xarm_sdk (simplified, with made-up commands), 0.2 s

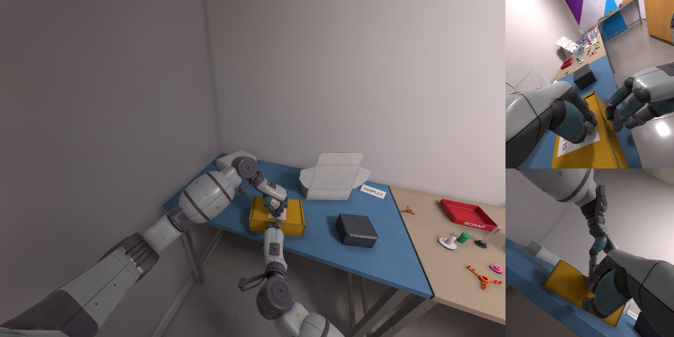R 605 62 932, 76 6 -64, 64 6 76, 18, tips 21 39 153, 30 77 155, 6 77 155. L 678 66 979, 1 -7 -100, -20 98 -7, 0, tips 19 -54 151, 31 -62 154, 6 -63 153. Base. Head 15 33. Camera 144 23 1547, 81 22 -54, 26 -97 0
right.set_servo_cartesian([605.3, 62.0, 931.5, 130.1, 0.6, 94.7])
right.set_gripper_position(129)
right.move_thumb(21.3, 38.7, 153.1)
right.move_index(29.5, 77.2, 154.6)
right.move_middle(5.7, 77.1, 154.7)
left.set_servo_cartesian([677.9, 66.0, 978.7, -176.1, -0.5, -168.3])
left.set_gripper_position(0)
left.move_thumb(19.3, -54.0, 150.8)
left.move_index(31.3, -61.7, 153.7)
left.move_middle(6.4, -62.7, 153.4)
base.move(0.0, 0.0, 0.0)
head.move(14.9, 32.9)

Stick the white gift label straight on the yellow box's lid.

right.set_servo_cartesian([594.1, 59.8, 935.4, 130.0, 0.6, 94.7])
right.set_gripper_position(132)
right.move_thumb(20.9, 38.5, 153.5)
right.move_index(30.3, 76.8, 154.2)
right.move_middle(5.8, 77.0, 154.7)
left.set_servo_cartesian([677.4, 65.9, 993.1, -176.1, -0.5, -168.3])
left.set_gripper_position(4)
left.move_thumb(25.1, -78.9, 139.6)
left.move_index(28.4, -42.9, 144.5)
left.move_middle(6.9, -53.9, 148.7)
